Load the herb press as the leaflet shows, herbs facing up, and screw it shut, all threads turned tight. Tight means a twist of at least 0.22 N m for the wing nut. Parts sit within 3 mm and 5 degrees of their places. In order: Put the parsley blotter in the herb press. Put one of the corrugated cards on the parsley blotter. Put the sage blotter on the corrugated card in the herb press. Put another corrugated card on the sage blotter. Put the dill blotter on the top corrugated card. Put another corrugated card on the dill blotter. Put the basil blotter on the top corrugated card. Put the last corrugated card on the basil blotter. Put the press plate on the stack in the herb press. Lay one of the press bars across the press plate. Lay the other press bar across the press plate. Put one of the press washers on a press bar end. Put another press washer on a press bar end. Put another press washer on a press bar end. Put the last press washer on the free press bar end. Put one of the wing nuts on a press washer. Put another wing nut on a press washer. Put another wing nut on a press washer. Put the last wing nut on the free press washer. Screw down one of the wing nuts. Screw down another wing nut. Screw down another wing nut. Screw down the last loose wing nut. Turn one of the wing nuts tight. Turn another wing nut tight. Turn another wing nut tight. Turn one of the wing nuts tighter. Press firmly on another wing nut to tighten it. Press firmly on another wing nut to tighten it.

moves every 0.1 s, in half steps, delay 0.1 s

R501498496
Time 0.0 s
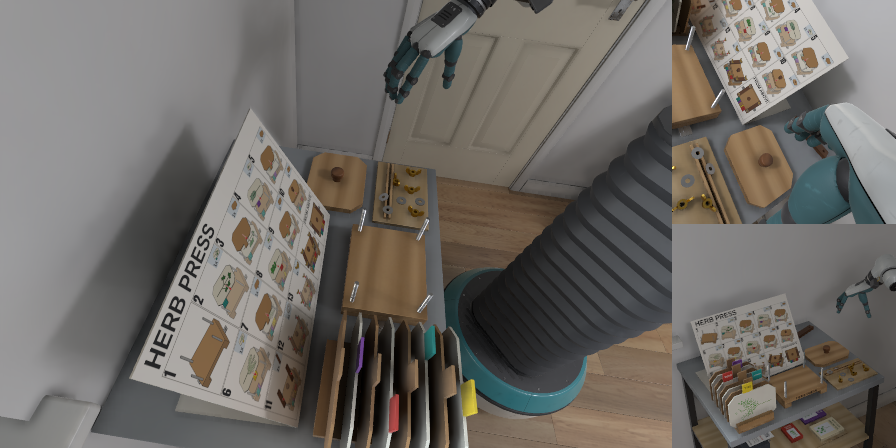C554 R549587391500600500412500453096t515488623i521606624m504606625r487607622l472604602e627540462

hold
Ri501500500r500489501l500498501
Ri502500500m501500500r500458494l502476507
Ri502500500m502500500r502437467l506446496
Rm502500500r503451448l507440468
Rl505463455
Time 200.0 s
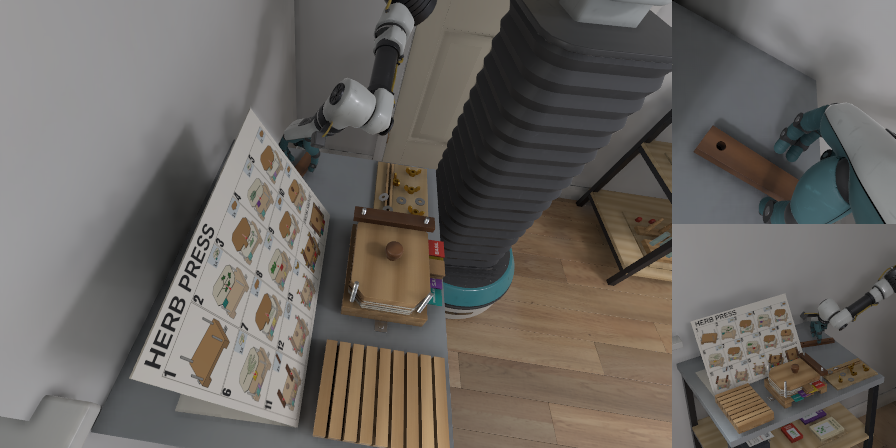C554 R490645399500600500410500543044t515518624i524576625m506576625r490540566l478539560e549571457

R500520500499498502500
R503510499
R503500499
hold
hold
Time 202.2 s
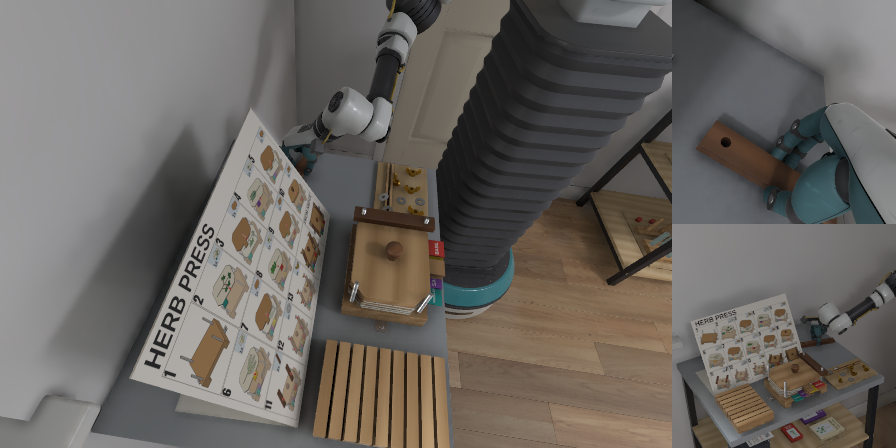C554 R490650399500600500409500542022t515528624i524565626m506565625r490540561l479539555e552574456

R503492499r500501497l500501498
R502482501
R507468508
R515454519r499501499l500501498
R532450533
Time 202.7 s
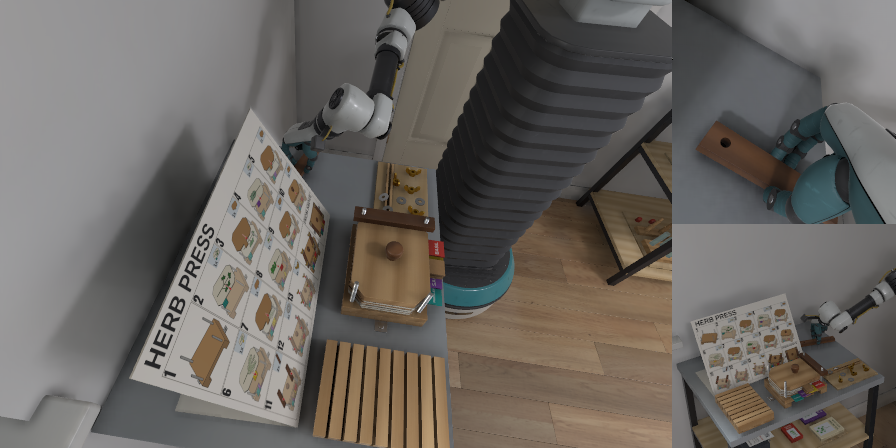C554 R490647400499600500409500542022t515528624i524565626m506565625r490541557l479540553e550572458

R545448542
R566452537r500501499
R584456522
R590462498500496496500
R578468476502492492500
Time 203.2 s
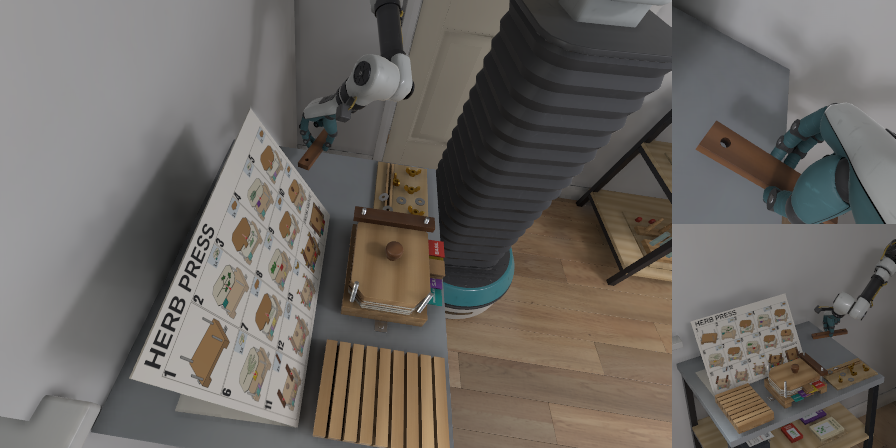C554 R503635408499600499409499542022t515528624i524565626m506565625r490542556l478541551e536547468

R552472449503480486500
R523474426501466480500
R500470410501456478500
R490464400500450475500
R492456396498448478500
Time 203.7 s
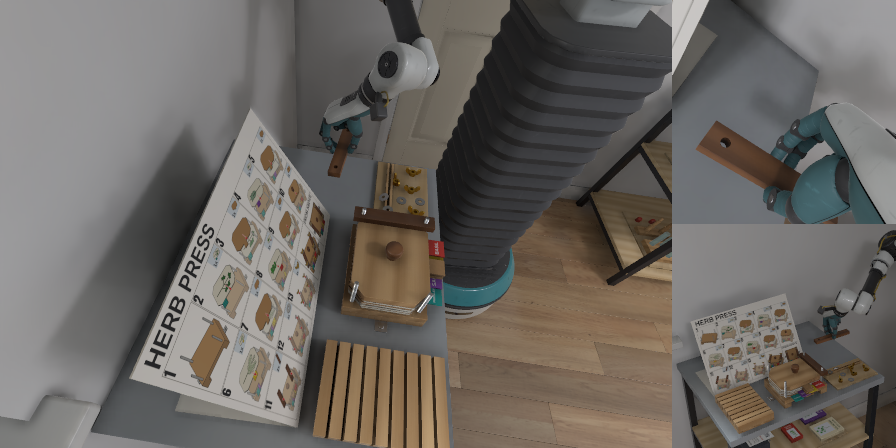C554 R515628395511599502403511521022t515528624i524565626m506565625r490542556l478541551e533542462

R498448397496444482500
R506446399496444486500
R511448399495444488500
R518454398493446492500
R520458398491444495500
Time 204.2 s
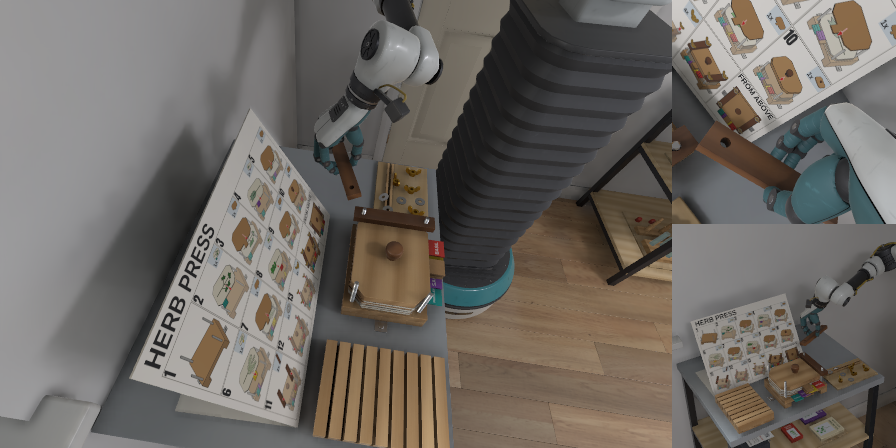C554 R514617369525596509407526474022t515528624i524565626m506565625r490542556l478541551e536553453

R524466395489444499500
R528472392488444501500
R532482393486444504500
R536492394486446506500
R537504397486448509500
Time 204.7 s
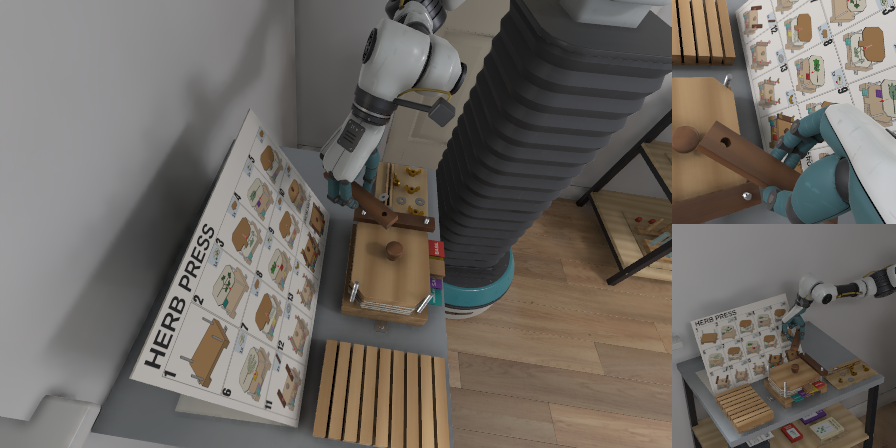C554 R520609342522597512431524431022t515528624i524565626m506565625r490542556l478541551e550571430

R538512398484448512500
R540520403484450514500
R542526404483452516500
R538530416485458515500
R534532427486464513500
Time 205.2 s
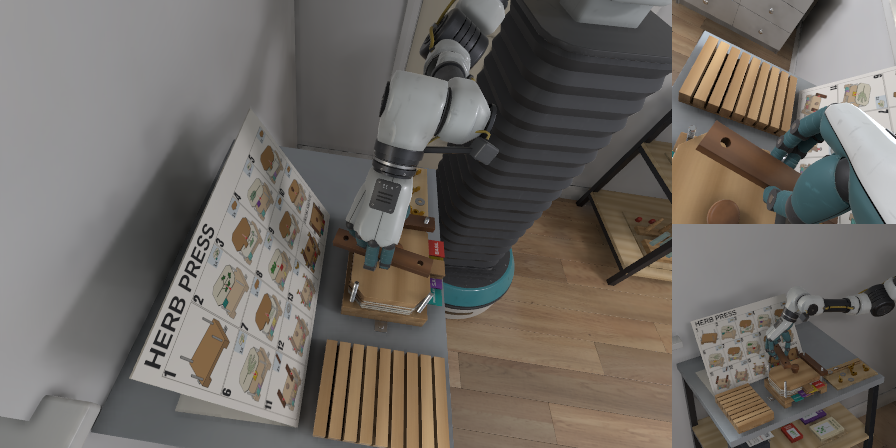C554 R529614316509599507467509406022t515528624i524565626m506565625r490542556l478541551e565574408

R523528453490476510500
R512518477494488508500
R506508494496496503500
R503502499497498501500
hold
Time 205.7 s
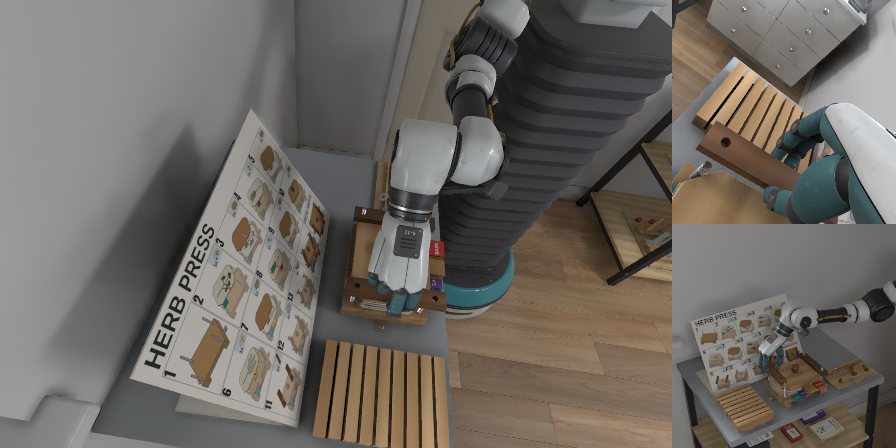C554 R534620304501600501486501401022t515528624i524565626m506565625r490542556l478541551e572572399

hold
hold
hold
R503496504
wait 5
R503494504
hold
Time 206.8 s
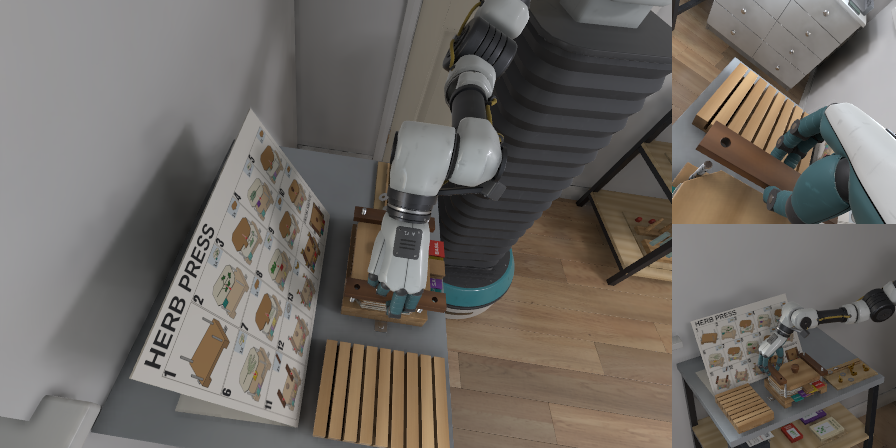C554 R534621304500600500486500401022t515528624i524565626m506565625r490542556l478541551e573572399

hold
hold
R502496505
R504496509
R504496514498500499500
R503496515
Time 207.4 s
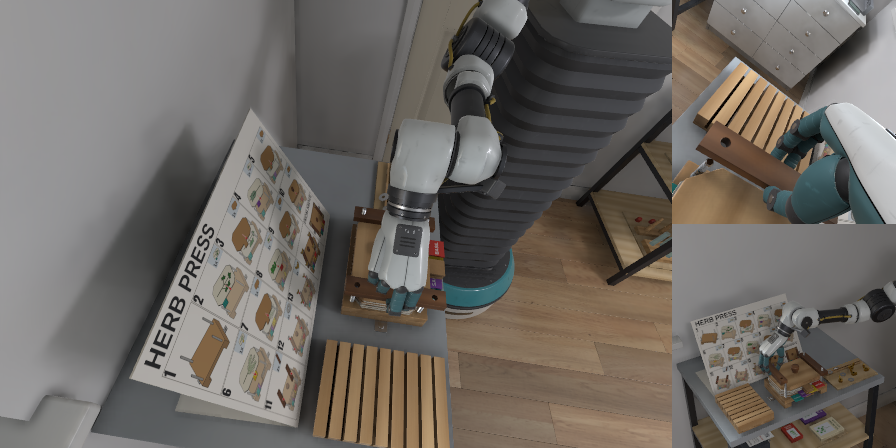C554 R534620305500600500486500401022t515528624i524565626m506565625r490542556l478541551e572573400

R503496515
R504496514498500499500
R504500514i498486495m500488496r500501500
R503500511
R502500508
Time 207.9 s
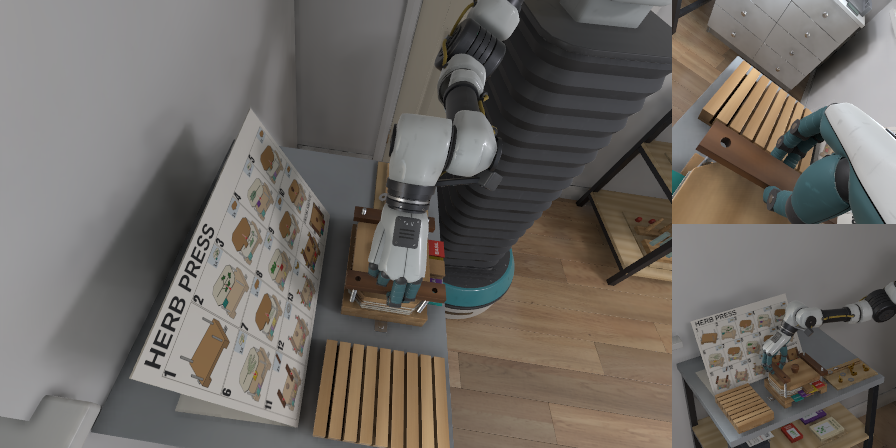C554 R535621308501600499486499401022t515528624i523565626m507565625r490543556l478541551e571576404

R503498504
R504502502
R504506502
R504508502
R501508503
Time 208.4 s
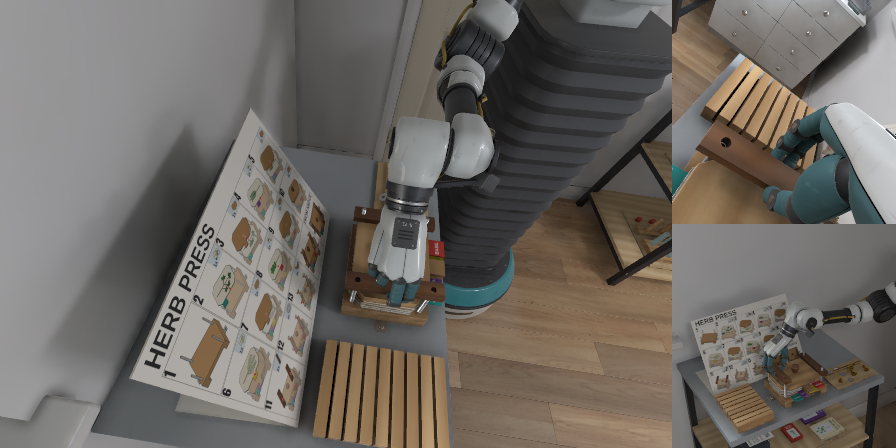C554 R535623308501600499486499401022t515528624i523565625m507565626r490543556l478541551e571576405

R501508503
R502506501
R504506502
R503508504500500500500
R503508504
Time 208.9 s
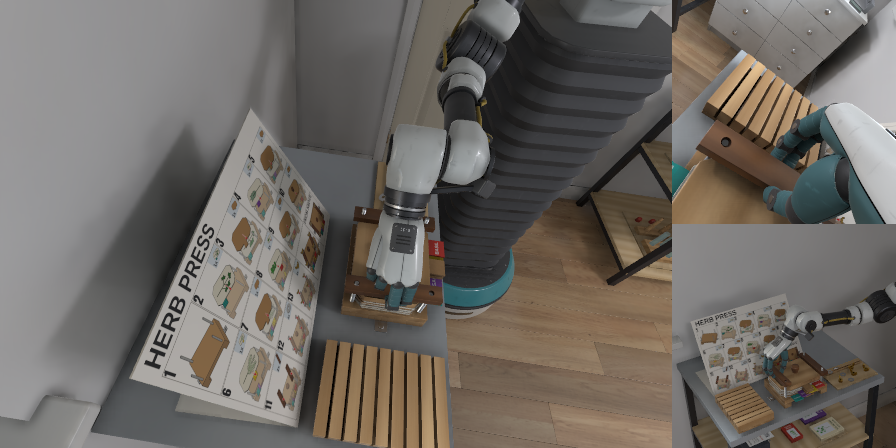C554 R535626308501600499486499401022t515528624i523565625m507565626r490543556l478541551e571576405

R502508501
R502508501
R503506504
R503502504
hold
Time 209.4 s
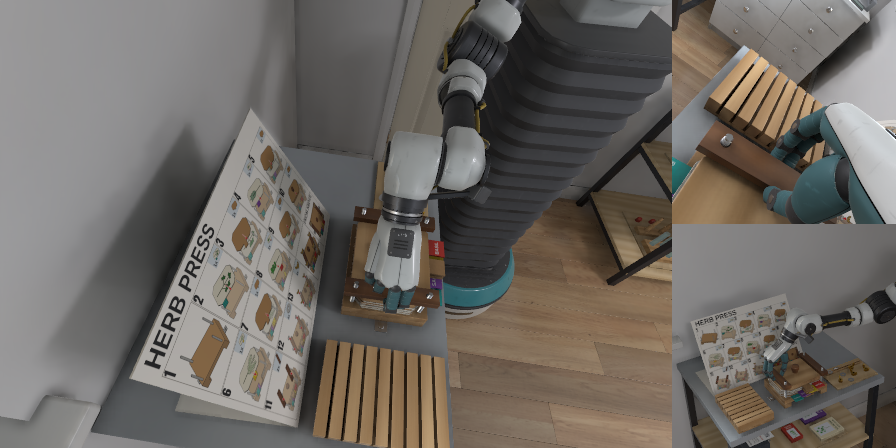C554 R535629308502600499486499401022t515528624i523565625m507565626r490543556l478541551e572576404

hold
Rt503525491i499487496
Rt501512497i499494498m499494498
Rt500499500i499500500m500501500
Rt500498500i499502500m500502500
Rt500496500i500504500m500504500
Rt500489500i500511500m500511500r500499502l500499501
Rt500489500m500511500r500497504l500499503
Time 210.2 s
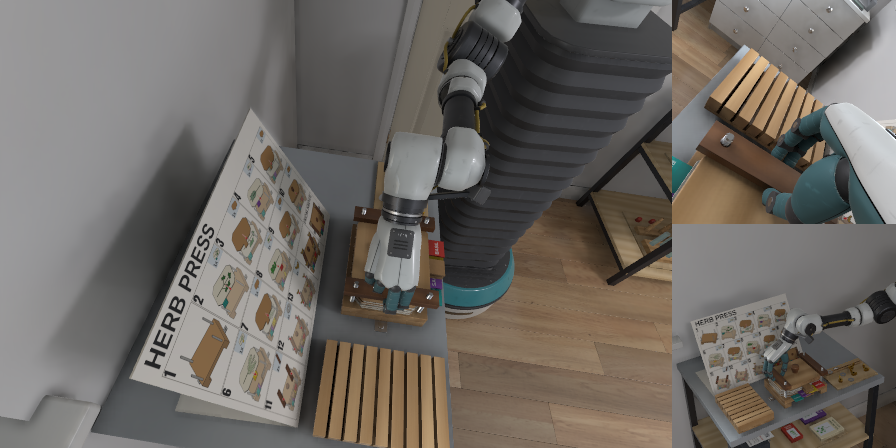C554 R535629308502600499486499401028t515525625i523568626m507568626r490543556l478541551e572576404

Rt500493500m500507500r500498506l501497504
Rt500498500r500500504l501499505
Rr500500503
Rm500499500r500500502l500500502
R504492502r500500502l500500502
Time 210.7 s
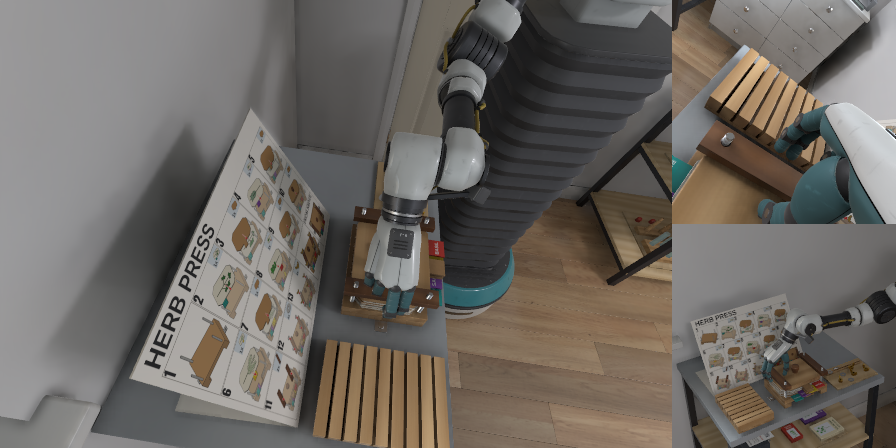C554 R535629308502600499486499401048t515515625i523578626m507578626r490541562l479539557e572576404

R504486502r500500502
R502474501r500500502l500500502
R501462503
R501458503
R503464504
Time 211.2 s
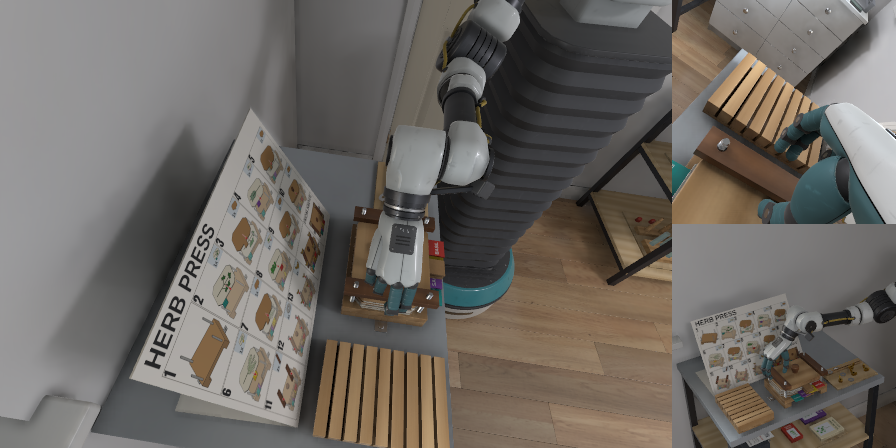C554 R535625308502600499486499401047t515515625i523578626m507578626r490541565l478539559e571576405

R504474502
hold
R502494501
hold
hold
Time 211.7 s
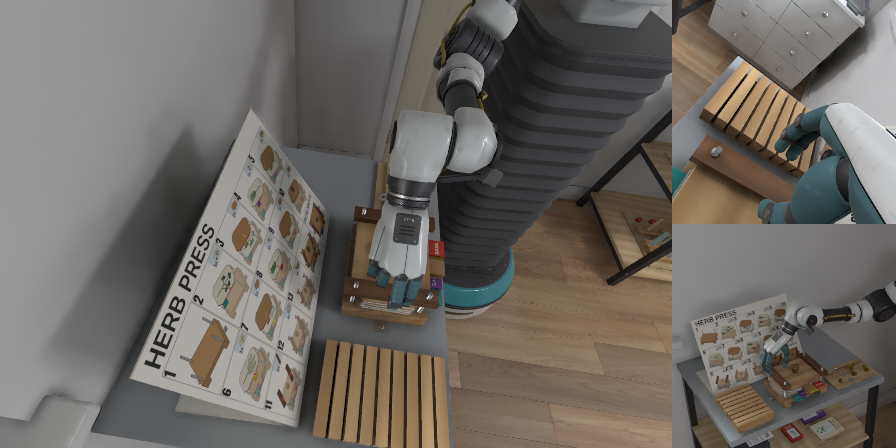C554 R535620308502600499486499401047t515515625i523578626m507578626r490541566l478539559e570576405

hold
Rt500497501i500505501m499495497
Rt500488501i497514501m498478485
Rt500479500i495522500m499472470
Rt500477498i494521497m501475458
Ri495513497m502488466
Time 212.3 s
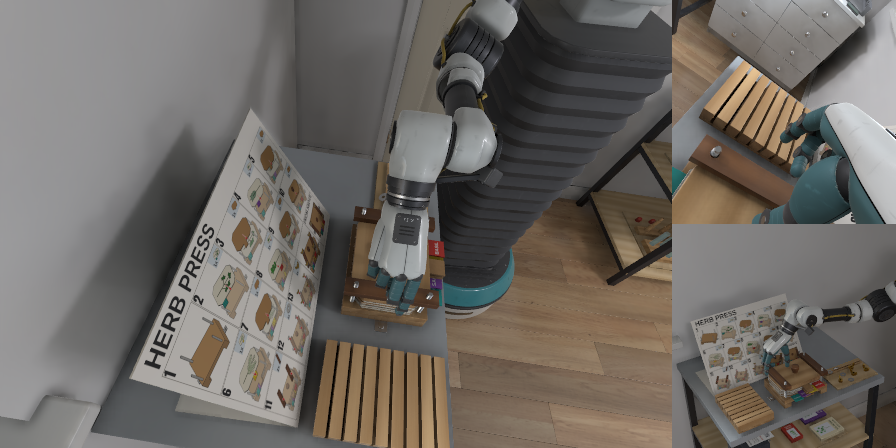C554 R535620308502600499486499401060t515499626i519597626m505551601r490541566l478539559e570576405

Rm501496485
Rm500499494
Rm500500497
R503496506t500511501i499494502
R504494518500502500500t500516500i499488502
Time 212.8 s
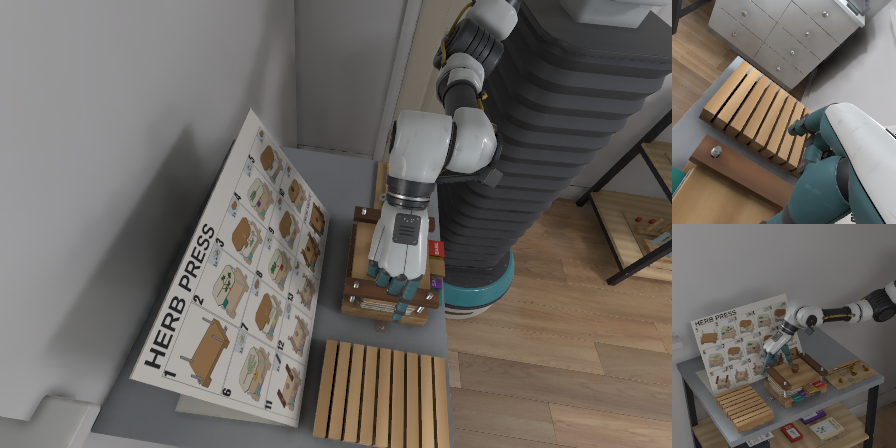C554 R535620308502600499486499401071t515489623i516606624m506543575r490541566l478539559e570576405

R505494537500504500500t500514498i500488501
R510496566500508500500t500510492i500489496
R513496591500512500500t501512485i500490491
R516496606502514501500t501510486i501487483
R515496612502514501500t501511490i501489486
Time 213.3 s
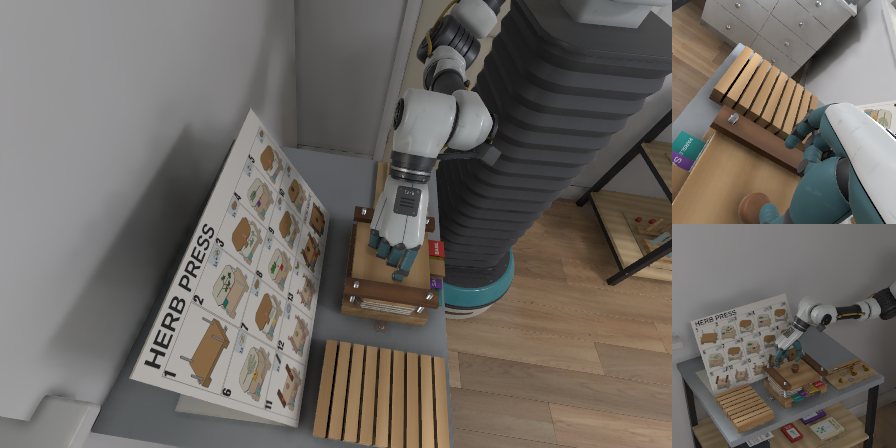C554 R537620323501600499479499402036t516513613i515584619m506544574r490541566l478539559e566581420

R516500615502512501500t501510496i501491492
R517504613500512500500t501507498i501491498
R517508613500514500500t500502500i501495500
R516510610503514499500i501496500
R516512602503512499500i500499500
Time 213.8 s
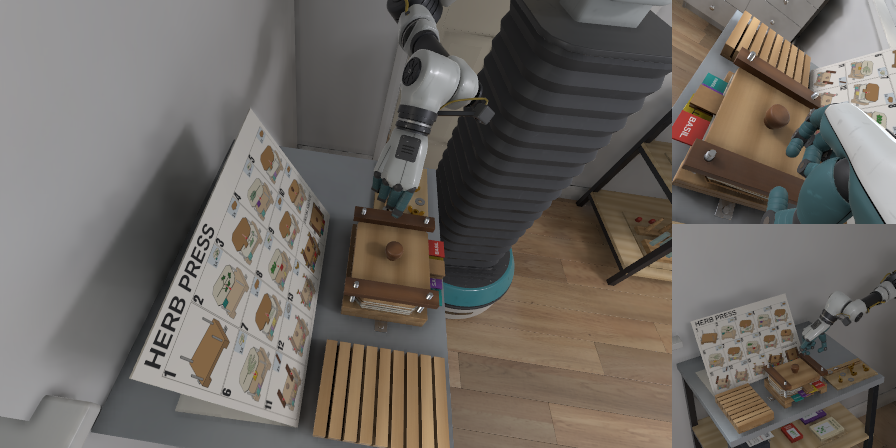C554 R540621352500600499468499405019t517523606i517570608m506544574r490541566l478539559e552575454

R515512587503510499500t501502500i500499500
R512512558501508498500t500502499i500497499m500500499
R508510532t500501500i500499500m499500500
R505506512t500501500i500501500
R503502504m500500501
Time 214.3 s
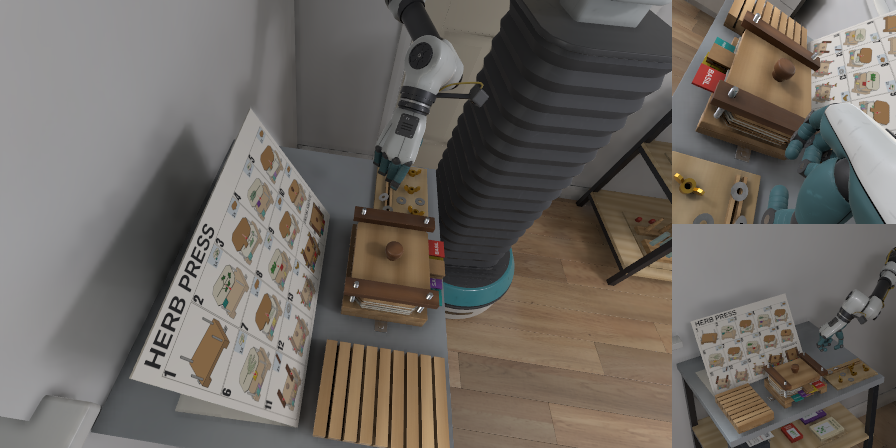C554 R543624369501600499461500408016t517525606i517567607m506543574r490541566l478539559e540556469

Ri500501500
hold
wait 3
R502498496
R503500495
hold
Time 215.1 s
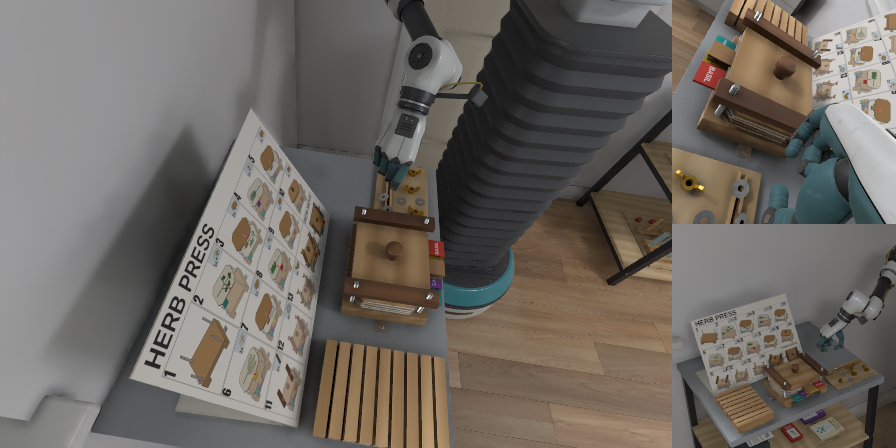C554 R543624369501600500462500408016t517525606i517569608m506543575r490541566l478539559e540555469

hold
hold
R501510498502500501500
R500524500
R502534501501502503500
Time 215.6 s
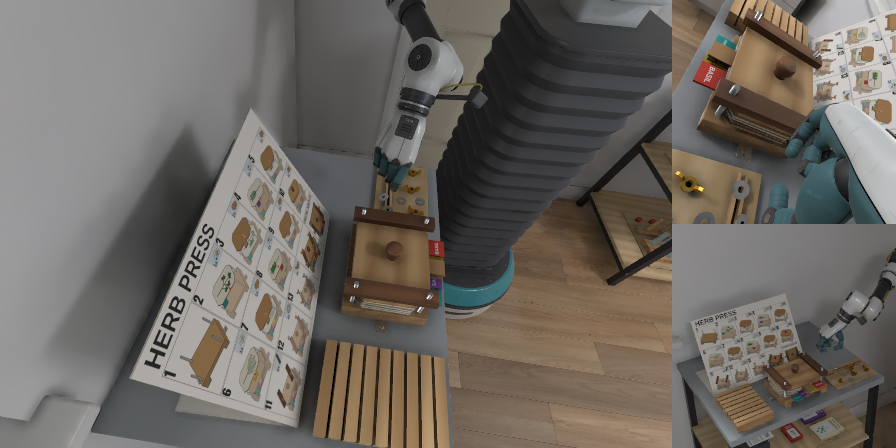C554 R542625368500600500462500408016t517525606i517569608m506543575r490541566l478539559e542558469

R503538499
R504540497500500500500
R504540497
R501542498
R501540498
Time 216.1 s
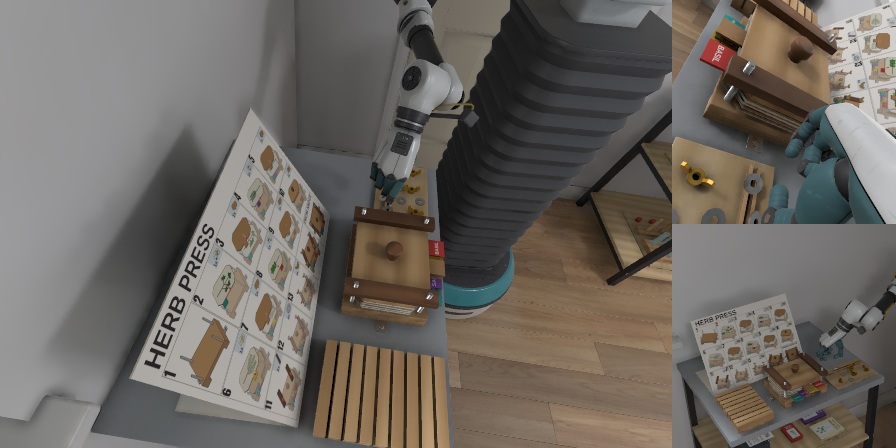C554 R543636369500600500461500408016t517525606i517569608m506543575r490541566l478539559e554572470

R503540499
R503538499
R503538499
R501536498
R501528498
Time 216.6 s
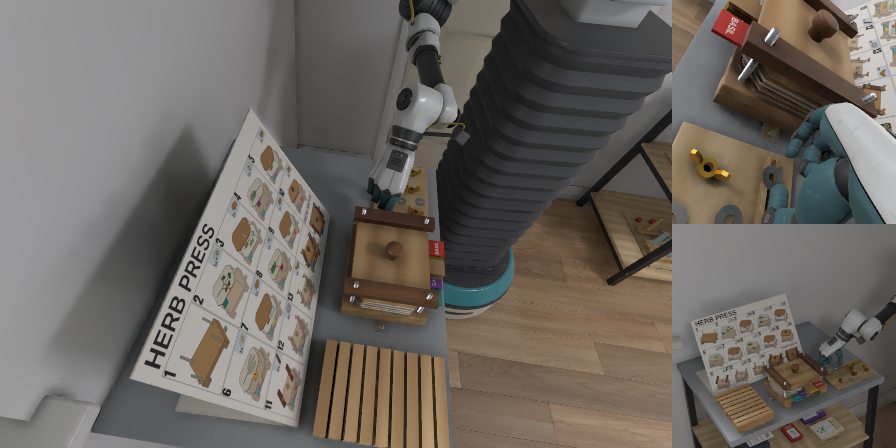C554 R543646368500600500461500408016t517525606i517569608m506543575r490541566l478539559e563580469

R501514498
R503504499
R502500501
hold
hold
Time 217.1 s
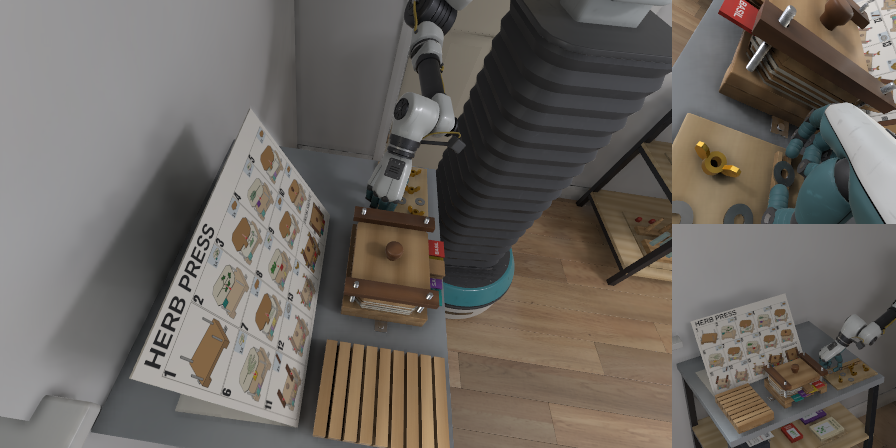C554 R543651368500600500461500408016t517525606i517569607m506543575r490541566l478539559e566583468

hold
Rt500505500i500495500
hold
Ri500495500
Ri500495500
Ri500495500
Rt500498499i500499499m500500499
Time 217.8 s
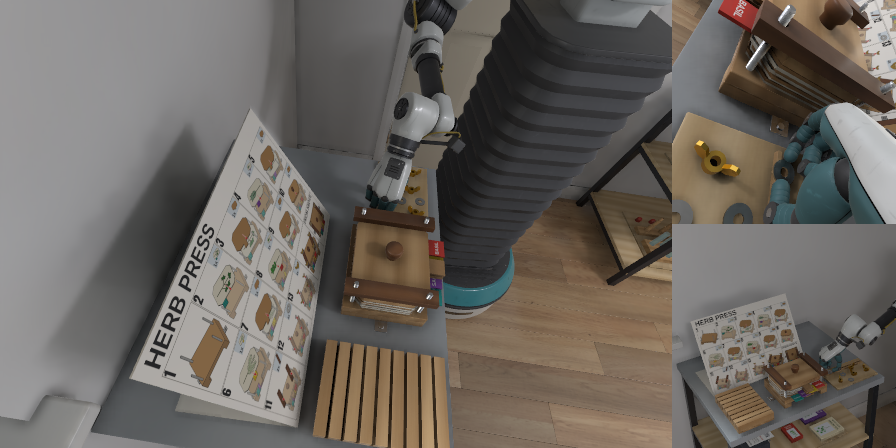C554 R543651369500600500461500408009t517530607i518564608m506543575r490541566l478539559e566583468

Rt501501498i501498498m500500498r500500499l501500499
Rt501504498i501497498m500500497r500500497l501501497
Rm500500497
Rt500505498i500494498m500500497r500500497l501500497
Rm500500497r500500497l500500498
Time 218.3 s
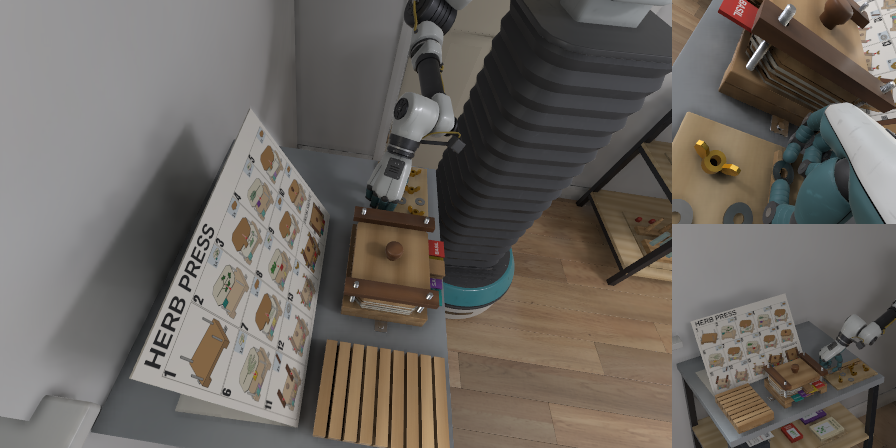C554 R543651369500600500461500408009t518530606i518563607m506543572r490541563l479540557e566583468

Rt500504498m500500497l500500498
Ri501494498m500500497r500500497l500500498
hold
R501494498m500500497r500501497l500501498
R501488498
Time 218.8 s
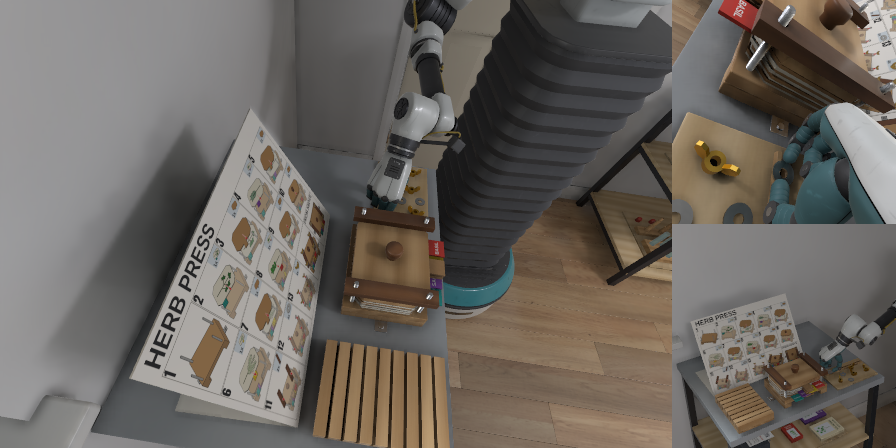C554 R543651369500600500461500408008t518530607i518563608m506544567r490541559l479540554e566583468

R502476496m500500497l500501498
R502462496m500501498r499501498
R500442491
R496424486
R493410476500502500500
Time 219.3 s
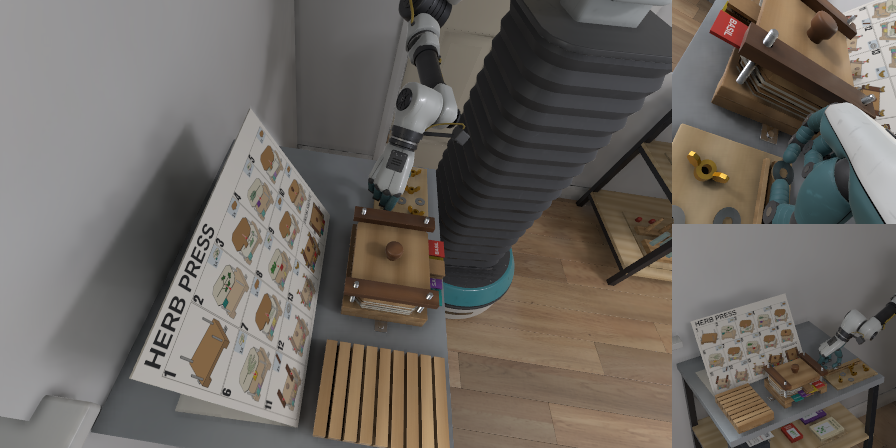C554 R542643368500600500461500408009t518530607i518563608m506544563r490542556l478541551e561579469

R489404465500504500500
R483418448500506500500
R475442428502506501500
R468466411502508501500
R463486399500508500500
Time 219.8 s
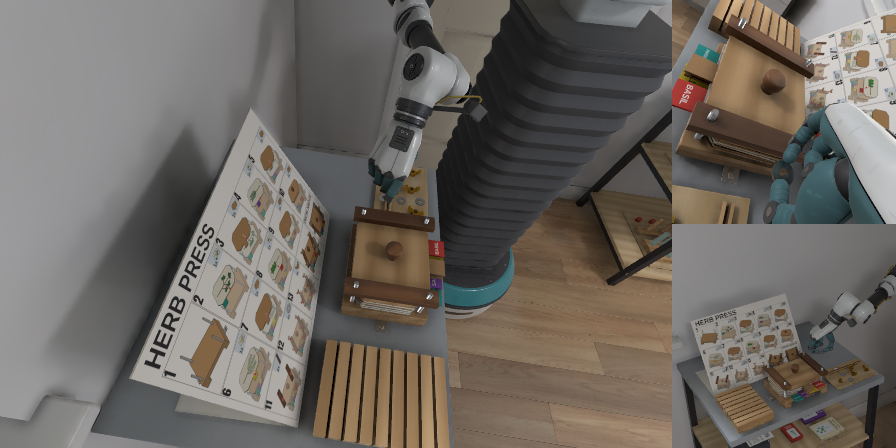C554 R538623357500600500458500409009t518530607i518563608m506545563r490542556l478541551e549571460

R460498393500510500500
R459502390499510502500
R461504391499510502500
R460506393499510502500
R463508399499508502500
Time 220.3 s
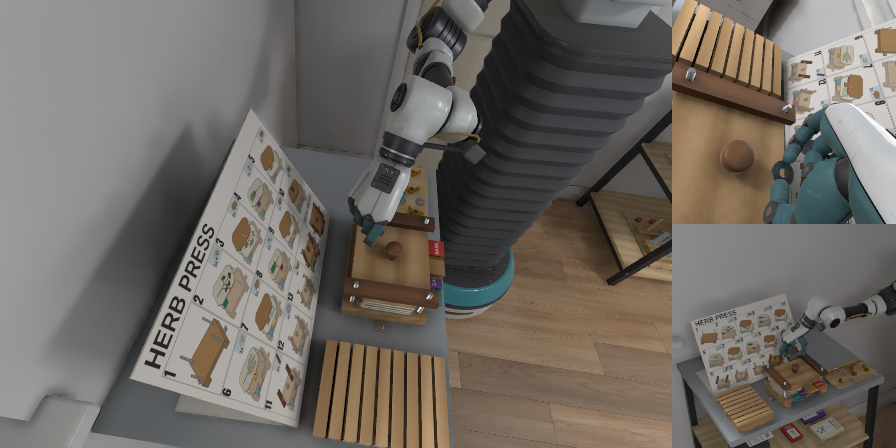C554 R527623331501600501450501413009t518530607i518563608m506545563r490542556l478541551e563582428

R469512413499508502500
R478512439498506504500
R487510466
R495506488
R498502499499502502500
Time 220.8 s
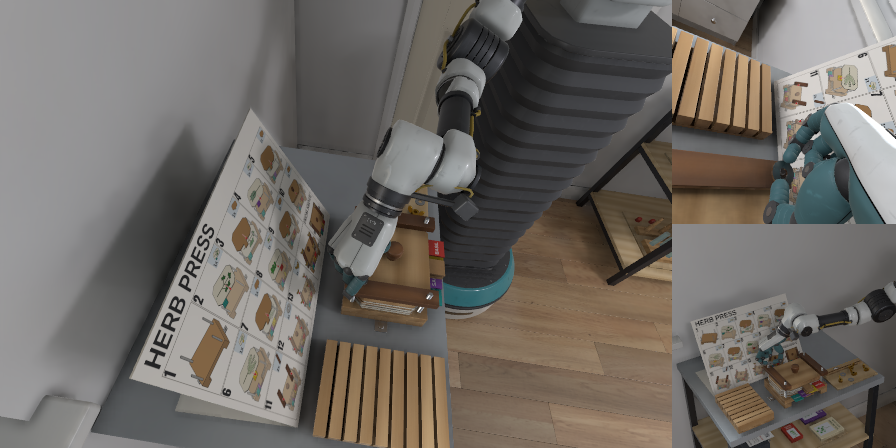C554 R520626311501600501446501416009t518530607i518563608m506545563r490542556l478541551e571574402

R500498500
Rt499504498i501493497r500501500l500501500
hold
hold
hold
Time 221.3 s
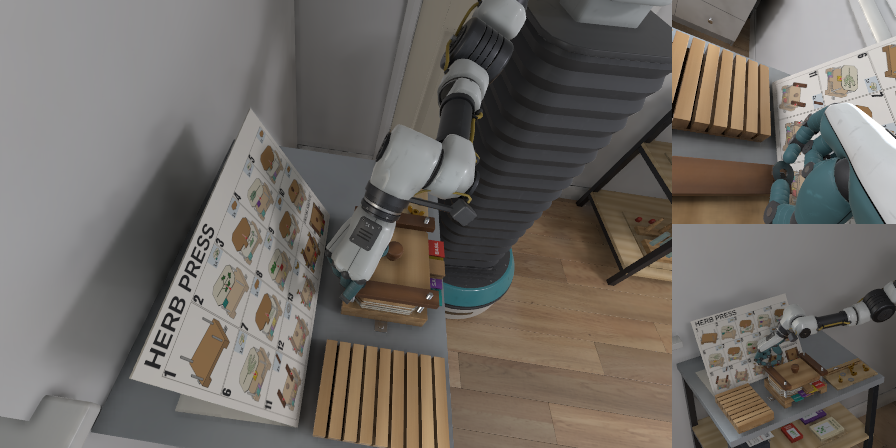C554 R520626310500600500445500416009t517530607i518563608m506545563r490543556l478542551e572573401

hold
R503496504
R500496504
R497496505498500495500
R497498505497500494500
R498498504
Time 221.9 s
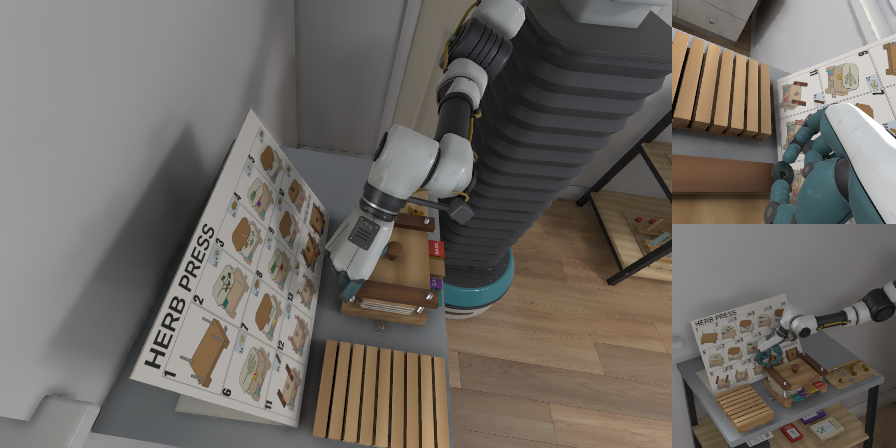C554 R519627310502600500445501416009t517530607i518563608m506545563r490543556l478542551e572573401

R501500503
R502502501
R504506502
R504508502
R503506504
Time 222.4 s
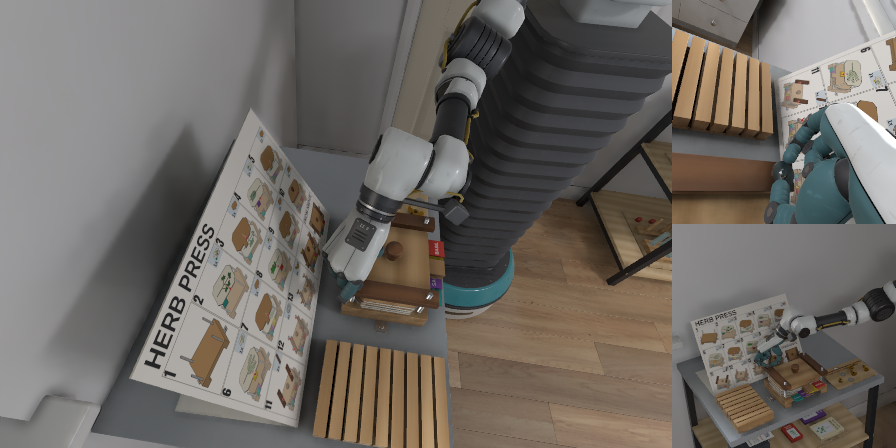C554 R519629310503600499445501416009t517530607i518563608m506545563r490543556l478542551e571573401

R501506503
R501504503
hold
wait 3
R504496505
R503496506
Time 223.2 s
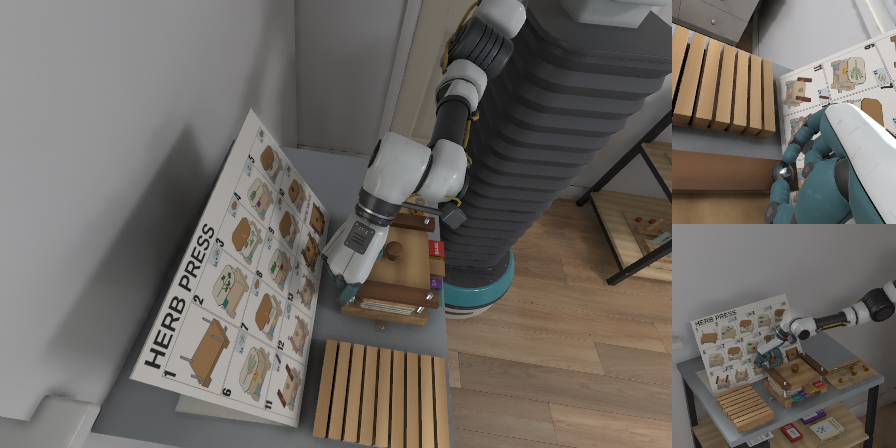C554 R519630310503600499445500416009t517530607i518563608m506545563r490543556l478542551e572573400

hold
R502496505
hold
R503496504
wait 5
R502496505t499503498i501494497
Rt500501499i501498499
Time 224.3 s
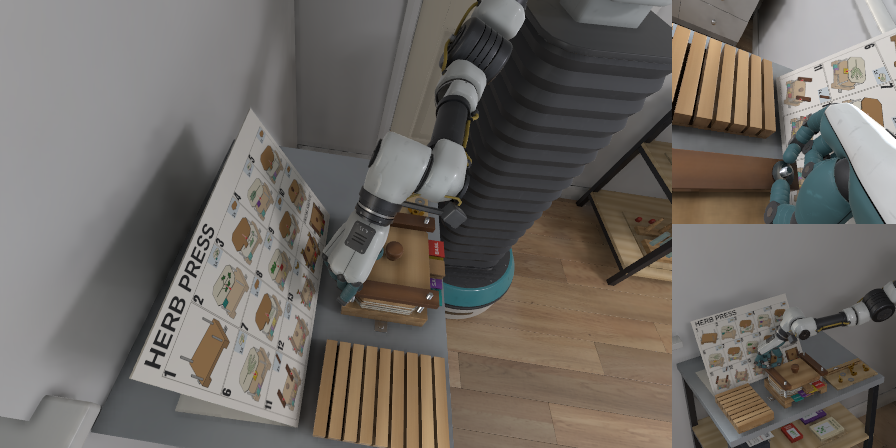C554 R519630310503600499445500416009t517530607i518563608m506545563r490543556l478542551e572573401

Rt500499500i500501500
Rt500497501i500503500
Rt499494501i499505500
hold
Rt500498499i499503500
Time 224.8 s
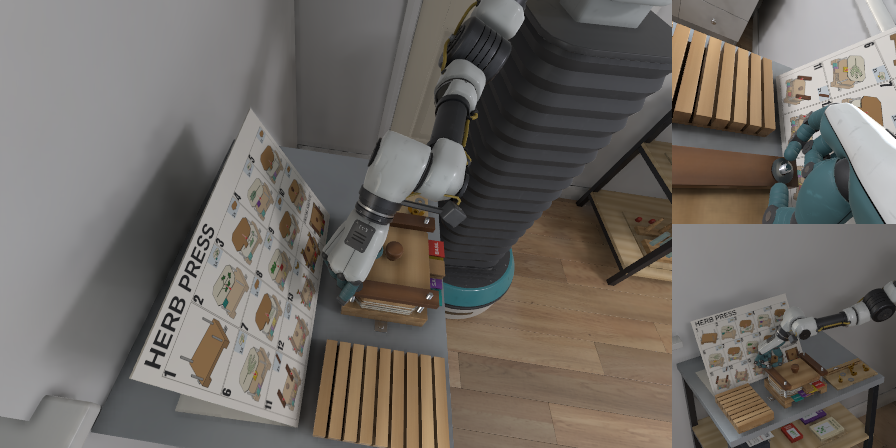C554 R519630311503600499445501416015t517526607i518566608m506545563r490543556l478542551e571574401

hold
R504494502i499501500
R504490502i500501500
R503484504m500499503r500499502l500499501
R501470503m500500506r500500504l500500503
R502460501m500499507r500499504l500499503
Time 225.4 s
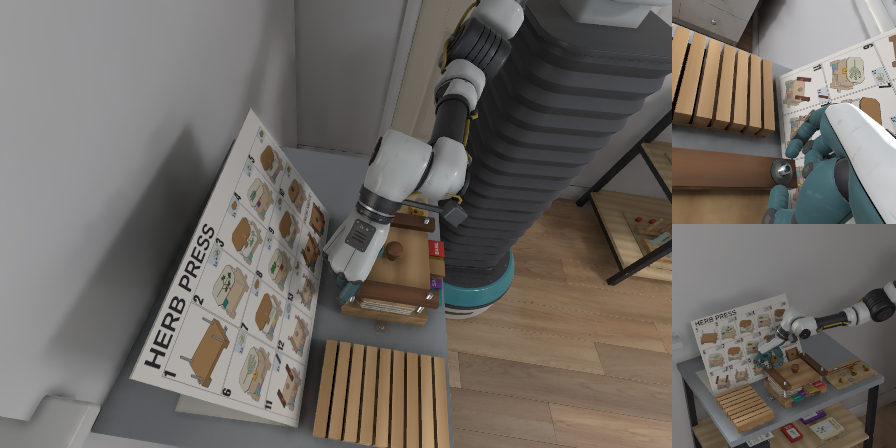C554 R519629311503600499445501416017t517525606i517569608m506544564r490543557l478542551e571574402

R502458501m500500506r500497504l501498506
R504466502m500500505r500498504
R503478504i500499500r500498503l500500503
Rr500500502l501500502
Rm500500501r500500502
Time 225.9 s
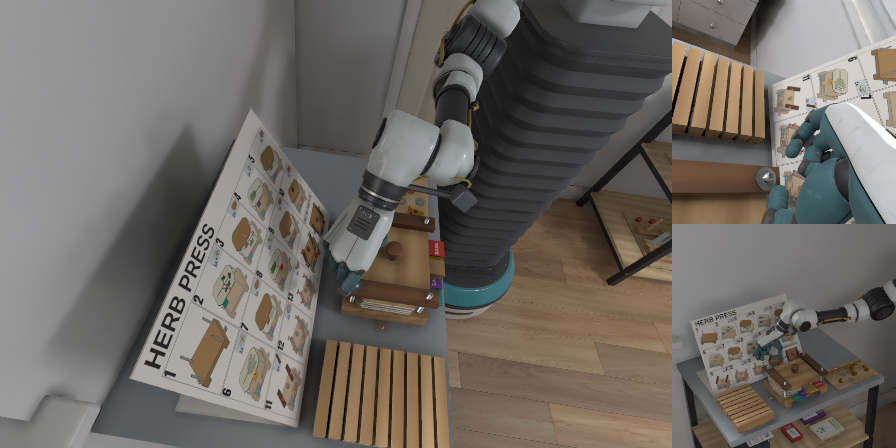C554 R519622311503600499445500416017t517525606i517569608m506544573r490540563l478539558e569574403

R504496502
Rr500501502
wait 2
Rt508505502i499506503m500500503
Rt532520502i500524510m499505525r500499512l500500502
Rt546539492i501551505m497543550r498516542l498503524
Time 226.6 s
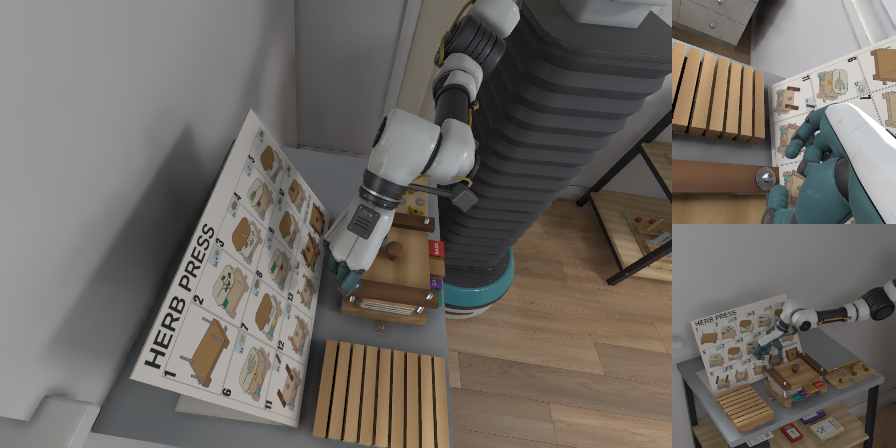C554 R519621311503600499445500416016t519526607i517570609m506544575r490541566l479539559e569574403

Rt539553477i508562488m493596531r493564551l489530543
Rt513556468i508543483m496598500r493596521l483576527
Rt491543473i508517488m504562478r495585486l483577500
Rt490521485i504507493m505514491r499535485l491541488
Rt492505497i500498503m503497502r500509493l499509494
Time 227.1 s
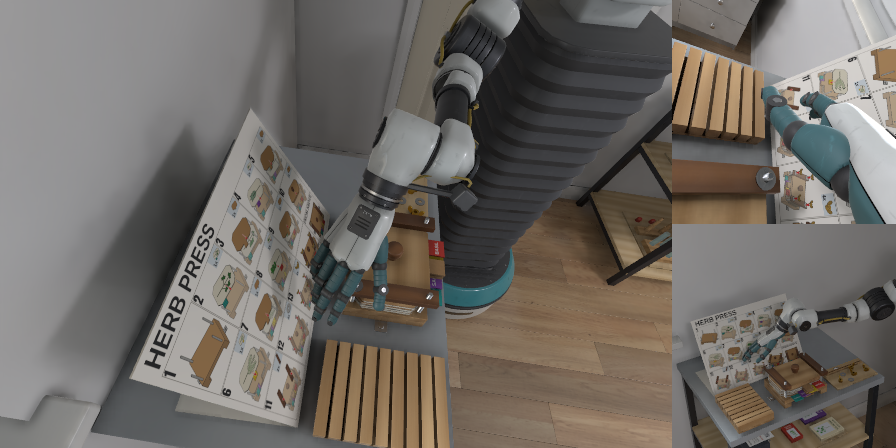C554 R519621311503600499445501416031t566596578i524638603m501646609r483631610l462607599e569574403

Rt497489508i492470521m500467517r501483511l500497502
Rt492475513i490437528m500419506r503440515l503473512
Rt481462511i493425518m502409472r506409485l512434499
Rt469456499i499443503m502438455r506426453l514430471
Rt473466494m502478466r504466453l508456458
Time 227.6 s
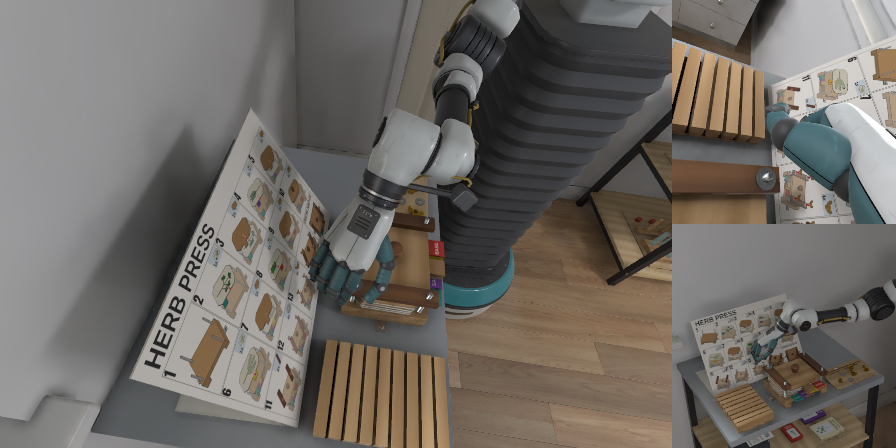C554 R519621311503600499445501416000t549578587i516581629m504565614r487574617l469582604e569574403

Rt485483495i501490498m501496488r501494477l506489473
Rt495494497m501498493r500499493l503500491
Rt497497498i500495499m500500494r500500495l501501495
R507494513
R515494528
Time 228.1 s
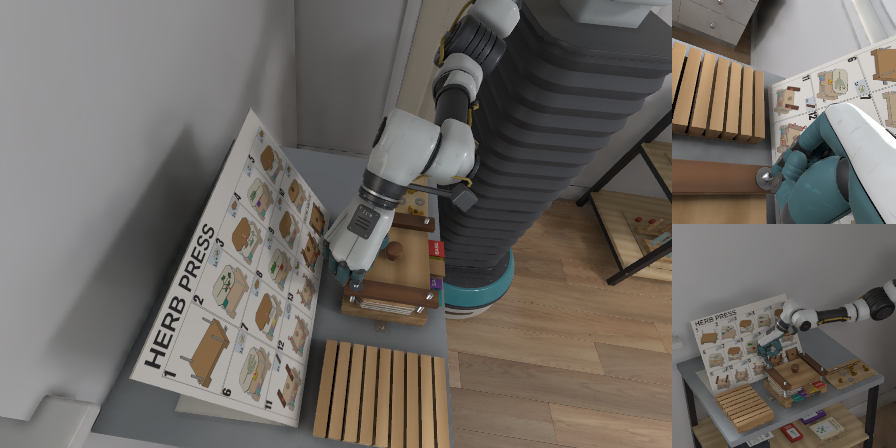C554 R519621311503600499445501416000t523546581i517551626m506543576r490540568l477539562e569574403

R526494553500502500500
R536494573
R545496590502504501500
R548496598
R552498602502504501500
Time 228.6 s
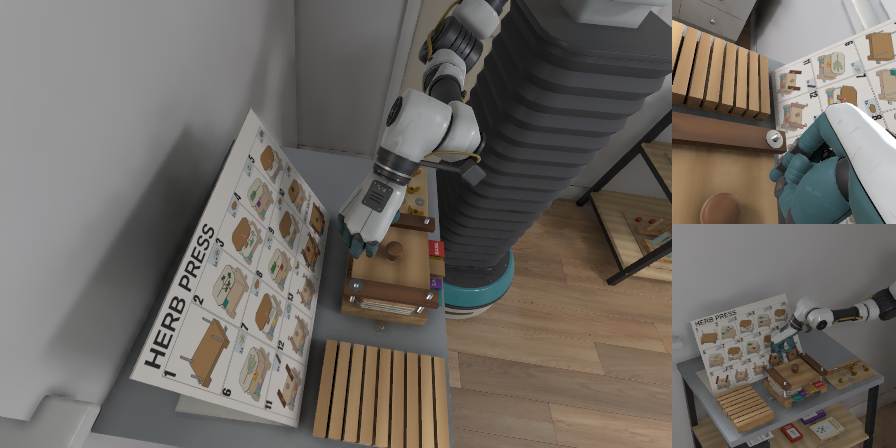C554 R526621325502600499444500417000t521544580i517546624m506544574r490540566l478539560e566581421

R551496600
R549498599500502500500
R549502599500502500500
R550514594502504501500
R546528588
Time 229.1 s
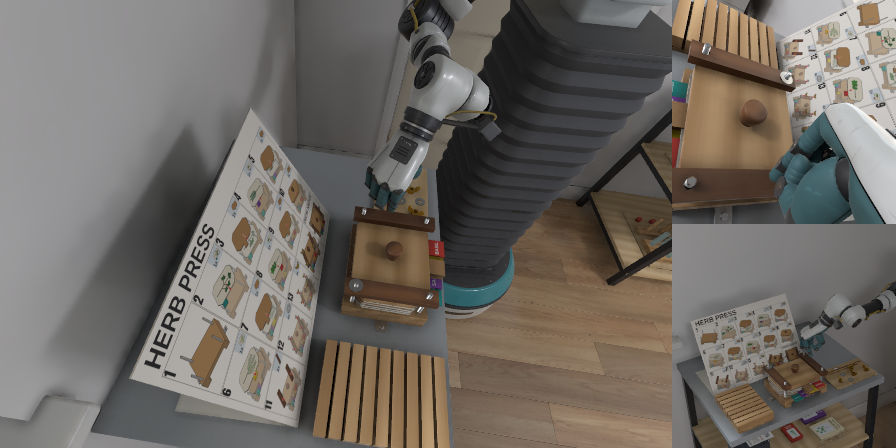C554 R538621350501600499442500419000t521544580i517546624m506544574r490540566l478539560e559581451

R543548582
R540562578500502500500
R538568570500504500500
R533564561
R524550544502502501500
